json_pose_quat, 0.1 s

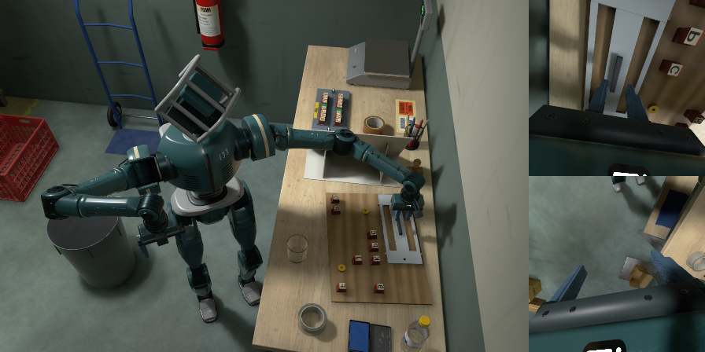R 360 -210 346, 0 0 -100, 0 100 0, 110. L 395 672 91, 1 -1 -100, -40 -92 0, 30. Base. Camera 1180 -156 1560, -61 21 -76, 35 94 -3
{"right": {"position": [0.360, -0.210, 0.346], "rotation": [0.000, 0.000, 1.000, 0.000], "gripper": 0.110}, "left": {"position": [0.395, 0.672, 0.091], "rotation": [0.003, 0.979, -0.204, 0.003], "gripper": 0.030}, "base": [0.000, 0.000, 0.000]}

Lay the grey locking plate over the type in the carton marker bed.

{"left": {"position": [0.395, 0.673, 0.086]}}
